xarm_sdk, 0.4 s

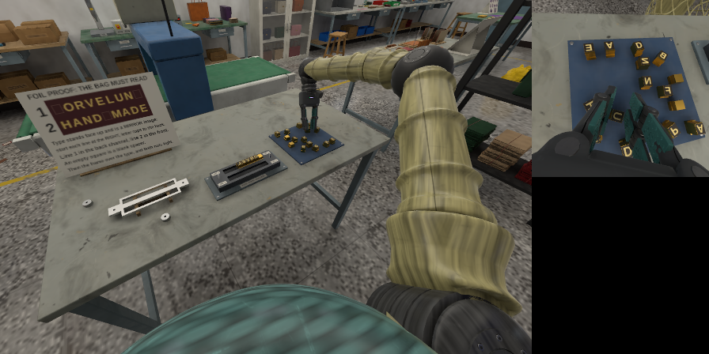R 812 -506 49, -49 11 -87, 21 98 0, 25. Base. Camera 126 -30 540, 65 -25 -72, -36 -93 0
arm.set_servo_cartesian([812.1, -505.6, 48.9, -180.0, -29.8, 167.6])
arm.set_gripper_position(192)
base.move(0.0, 0.0, 0.0)

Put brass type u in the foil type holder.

arm.set_servo_cartesian([811.8, -504.9, 48.2, -180.0, -29.8, 167.6])
arm.set_gripper_position(2)
